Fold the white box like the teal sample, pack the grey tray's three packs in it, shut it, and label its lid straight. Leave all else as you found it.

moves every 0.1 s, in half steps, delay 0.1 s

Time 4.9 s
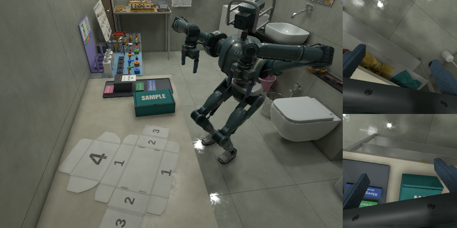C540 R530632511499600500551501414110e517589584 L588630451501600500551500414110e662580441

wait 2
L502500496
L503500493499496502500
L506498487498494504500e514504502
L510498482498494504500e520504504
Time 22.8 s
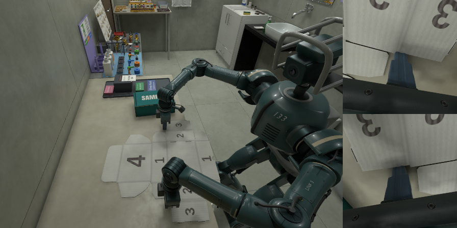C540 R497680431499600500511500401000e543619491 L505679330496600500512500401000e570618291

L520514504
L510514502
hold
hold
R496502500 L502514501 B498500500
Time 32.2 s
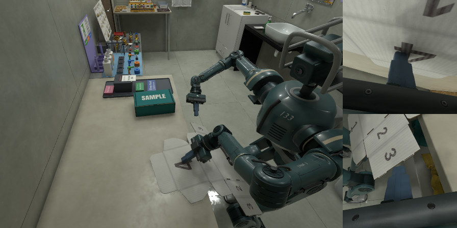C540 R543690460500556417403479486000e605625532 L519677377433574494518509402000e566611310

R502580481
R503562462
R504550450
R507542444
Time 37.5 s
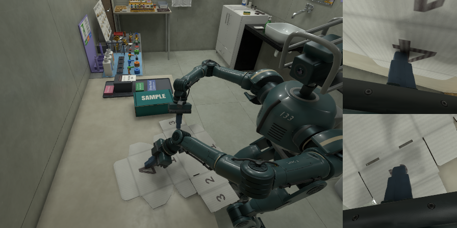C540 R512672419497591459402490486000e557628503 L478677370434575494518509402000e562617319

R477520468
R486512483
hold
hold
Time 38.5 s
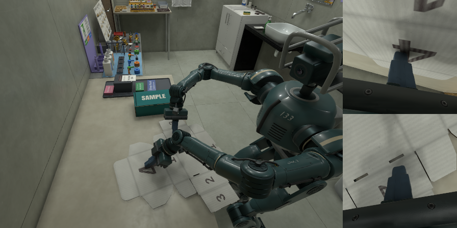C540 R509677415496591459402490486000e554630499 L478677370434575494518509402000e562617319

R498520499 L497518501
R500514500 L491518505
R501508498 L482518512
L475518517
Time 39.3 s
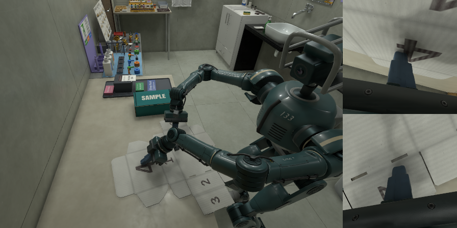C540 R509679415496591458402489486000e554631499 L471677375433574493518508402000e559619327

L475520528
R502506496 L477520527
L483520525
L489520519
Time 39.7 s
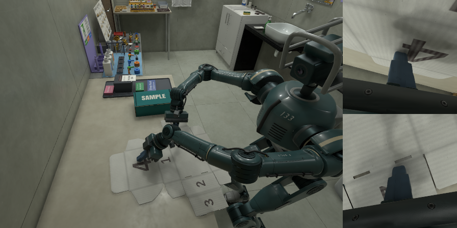C540 R510679414496591459402489486000e554631499 L467677379433574493518507402000e558621334

R501506498
hold
hold
L500504504
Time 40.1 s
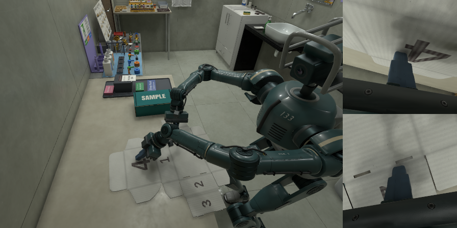C540 R510679414496591459402489486000e554631499 L467677379433574493518507402000e558621335

L503490499
L520476489503500493500
L543468477503500488500
L568472469505500485500
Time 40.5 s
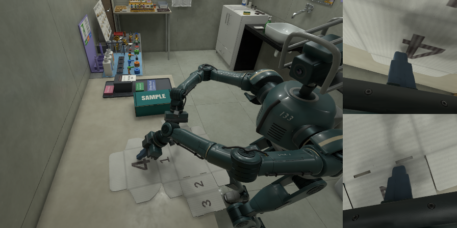C540 R510679414496591458402490486000e554631499 L473672376438578495518508402000e559617329

L587480461504498480500
L595482456504498476500
L598482455505500474500
L600482456504500476500e535472430
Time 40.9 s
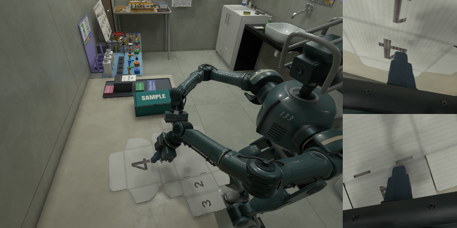C540 R510679414496591458402490486000e554631499 L493668367451587497520508402000e565610313

L603484460504498476500e539470436
L605488469504498476500
L607494479504498476500
L607500494504496476500
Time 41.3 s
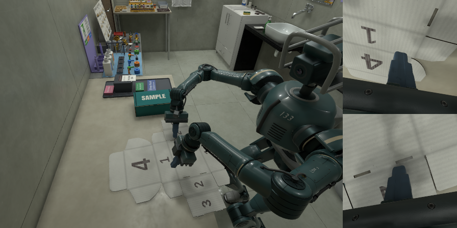C540 R510679414496591458402490486000e554631499 L516666361466594499523507403000e573606300

L608506508501496477500
L608512518501496478500
L607514525502496481500
L606514527502494481500e503492499
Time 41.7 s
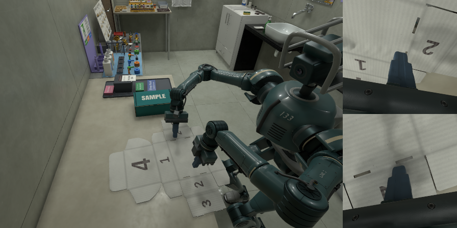C540 R510679414496591458402490486000e554631499 L536668364478598499526505404000e576605296

L607516529502494481500e498492504
L605516528502496481500e496494509
L604516528502496481500
L592518525501496483500
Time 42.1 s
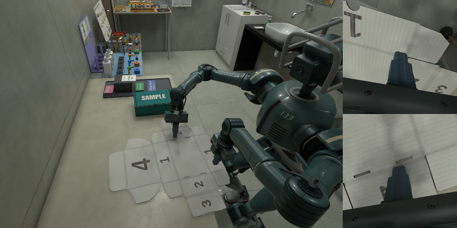C540 R510679414496591458402490486000e554631499 L561671371493600500531502405000e575604298

L577526523501496487500
L548540514501498492500
L521550507
L504550502502500496500
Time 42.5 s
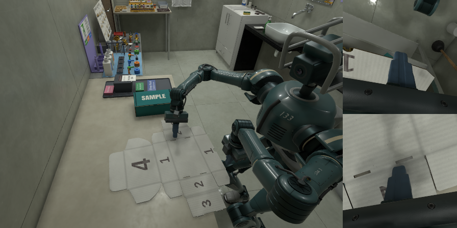C540 R510679414496591458402490486000e554631499 L569680374497600500532501405000e572608300

L498540499
L496522498500500500500
hold
hold
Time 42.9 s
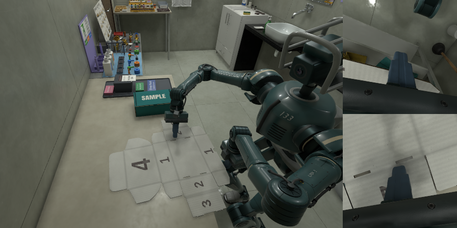C540 R510679414496591458402490486000e554631499 L569684373498600500532501405000e571611301

hold
R501504498 L491498496499500497500
R503504497 L483496493500502496500
R505504493 L483496484501506498500
R508506492 L486498477500510500500
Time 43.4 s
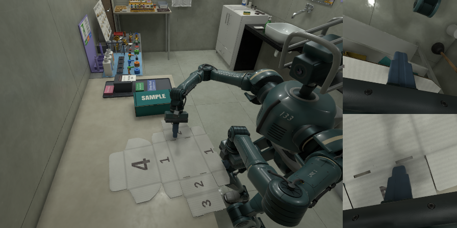C540 R510679414496591458402489486000e554631499 L567683372500600500530500405000e572611299

R508506492 L488500473500512500500
R507506494 L486502472500512500500e517496481
R507506494 L487502475500510500500
R506506496 L489500480500508500500
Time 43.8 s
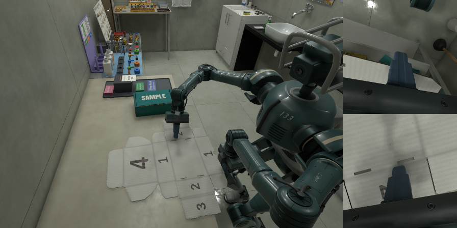C540 R511679413496591458402489486000e554631499 L564684367500600500523500403000e576611294

L495500487
R503502497
R503488499 L506494501
R497472501 L514484504499500502500
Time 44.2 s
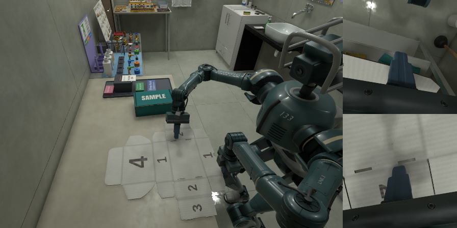C540 R512678412496591459402490486000e554631499 L564683365500600500520500402000e577611293

R478462510494500498500 L512470507499500506500
R456462520486502496500 L502460510502496512500
R432466531479502493500 L490456518503494519500
R415468539476504490500 L479460524502492525500
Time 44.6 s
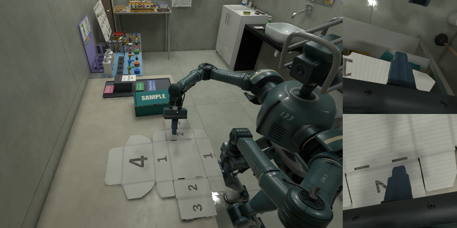C540 R503670416499587451401492488000e554630499 L565675367491600501522503403000e578606293

R406470540470504489500 L465476535500490530500
R406474536467502490500 L458494543498488534500
R415480526466500492500 L460504542500488530500
R426484514468500493500 L466504533500490524500
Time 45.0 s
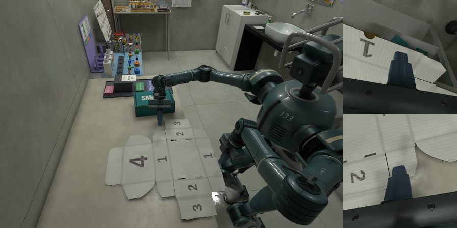C540 R486665423504575434401497490000e550632491 L558673374471596499528507404000e572602303

R435488509470502494500 L473502527500492520500e480490541
R447492507476502496500 L479500524501494518500
R460494507481500498500 L483500519501496513500
R477496503489500500500
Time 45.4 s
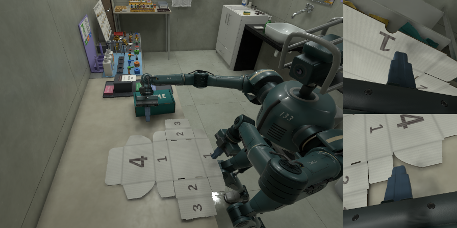C540 R474663425508560420400500490000e544632475 L552673379458591497532512406000e569601310

L497500503501500503500
hold
hold
hold
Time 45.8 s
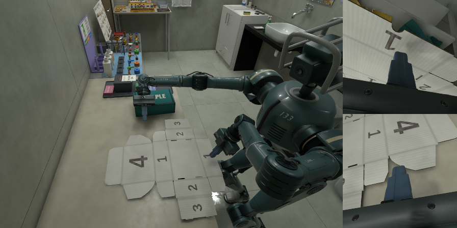C540 R472662425508557419400499490000e543631472 L551673380456590497532513406000e568601311

hold
R500500500501504498500 L499516497498500499500
R500502500501508498500 L497532497
R500502500500512500500 L494540498
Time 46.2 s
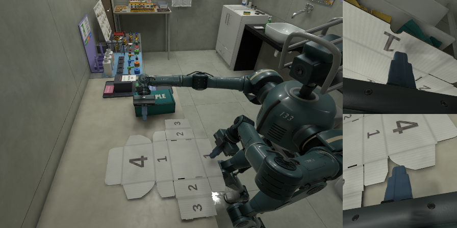C540 R472663425505558419400500494000e544632475 L551677380456590497532512406000e568603311

R503502499500516500500 L494540498500498500500
R505502498498518499500 L493536497
R505502498498516499500 L490530498
R504502500498512499500 L493518497
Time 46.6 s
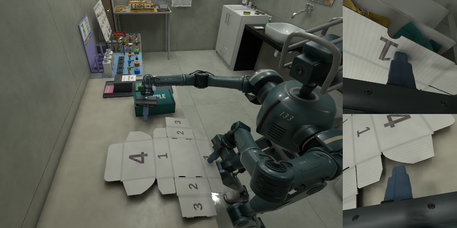C540 R473663425496558418400500505000e548636486 L549684379456590496533512406000e566608312

R503500499500510500500 L498506499
hold
hold
hold
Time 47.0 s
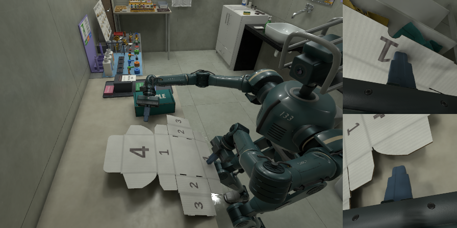C540 R473663425492558419400500510000e550637490 L549684379456590496533512406000e566608312

R502512490
R503524477
R503532464500502500500
R501534457e497510488
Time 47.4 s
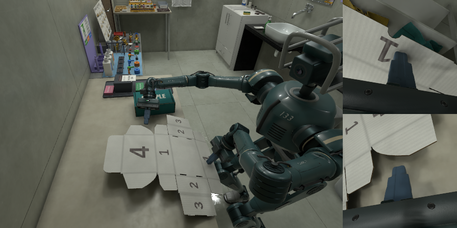C540 R473668419491558419401500511000e549639488 L549684379456590496533512406000e566608312

R499536452
R497532451
R497528457
R499520467 L500500500
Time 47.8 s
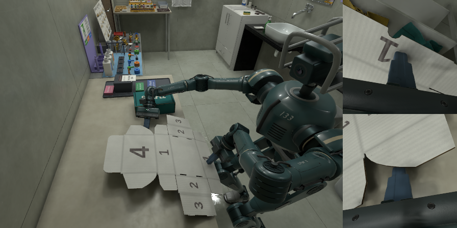C540 R473675410492557419401500510000e548641483 L549684379456590496533512406000e566608312

R499512482 L503488499
L503476497499502502500
L494466498493504510500
L481460498489504519500
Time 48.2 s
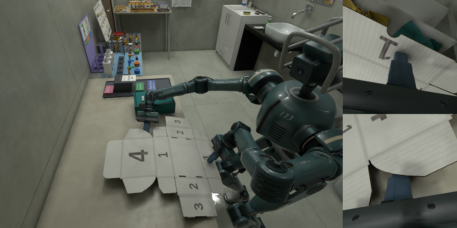C540 R473676408491558419401500511000e547642482 L549680379454588495531511406000e566605312

L449456502485506530500
L419460500482508540500
L406468496482510547500
L409478493484510547500e494488528
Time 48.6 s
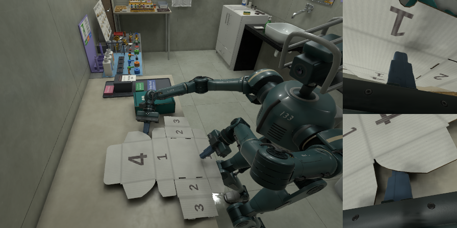C540 R473676408491557419401500510000e547642482 L534672379431571489523507403000e566600318

L433498495488508538500
L456516496493506527500
L478528495495502515500
L491532496
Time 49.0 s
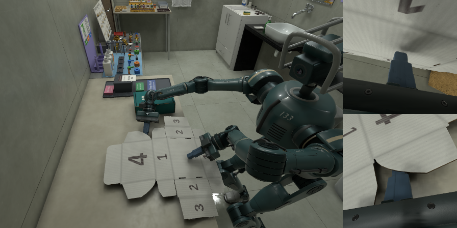C540 R473676408491558419401500511000e547642482 L523674377417554487518505402000e564602322

L496530498
L499530497
L501524498
L503520499
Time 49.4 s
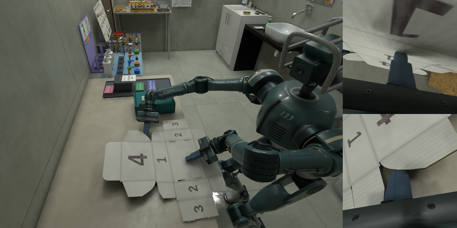C540 R473676408491558419401500510000e547642482 L522677377416552487518505402000e562605323

hold
hold
R498494484498494499500 L505522498
R499486471496486500500 L506524496
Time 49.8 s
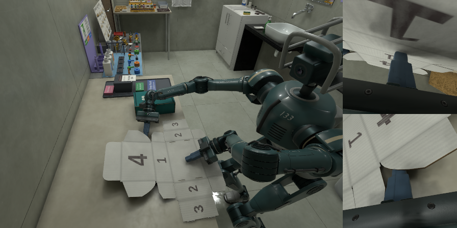C540 R473675408493557418400500509000e547642480 L522677377415551487518505402000e562605324

R506474466487478499500 L506526496
R513464471478472499500
R524452480474468500500
R534444493473468497500
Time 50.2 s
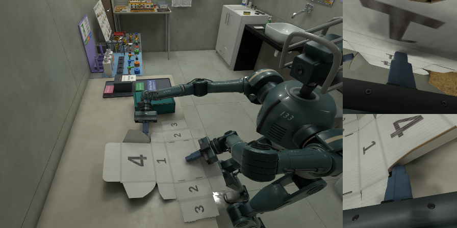C540 R477667403511545411401500488000e544640470 L523677377415551487518506402000e562606324

R543444501479472498500
R550450504488476497500
R557462509496482498500
R561472511498486499500
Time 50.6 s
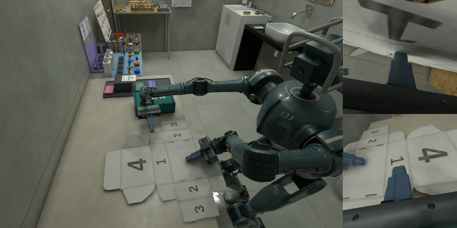C540 R488656404526538411404500472000e544639474 L523677377415551487518506402000e562606324

R562482512500490500500
R563490510501494498500
R563498510503500499500
R562506512504502500500
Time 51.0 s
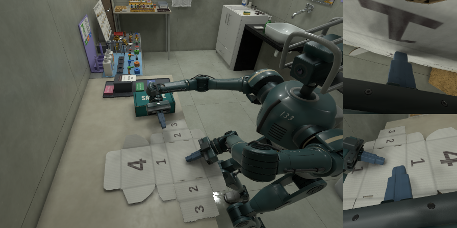C540 R500654406528539412405500470000e551643489 L523677377415551487518506402000e562606324

R561516511506506501500
R557522509508508501500
R545524507508508501500e533496549
R533522504506506501500
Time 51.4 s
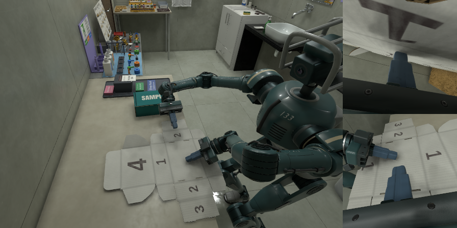C540 R513659408522544413403500476000e559644501 L523677377415551487518506402000e562606324

R516514503504504500500
R504506502
hold
R496500498
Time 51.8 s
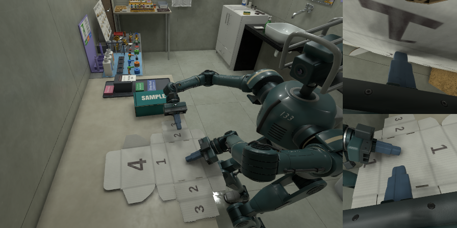C540 R515659409521545413403500477000e561644504 L523677377415551487518506402000e562606324

R486494498496496498500
R469486495494494498500
R449480491492490499500
R433476488490490498500 L504526495500502489500
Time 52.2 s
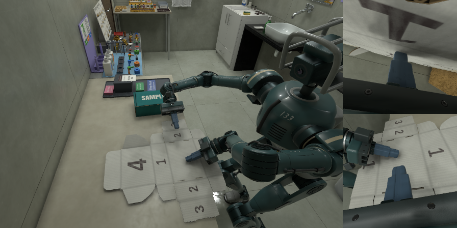C540 R507656407526541413404500472000e556644498 L523677377415551487518506402000e562606324

R421484485490492498500 L506526496505504483500
R415496485 L508526497509504474500
R415512485498504499500 L511526496516508459500
R417528486500512500500 L514526497520512448500
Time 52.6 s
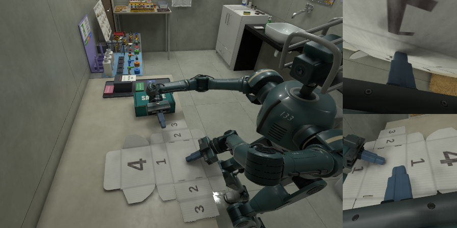C540 R492655405528537411405500470000e546641480 L523677377422562494515510402000e565603317

R429552489504520500500 L519526497526512441500
R440564492506526501500 L520526498526514439500
R456558496506524502500 L524526500526514439500
R470540498504516502500 L529526499528514440500
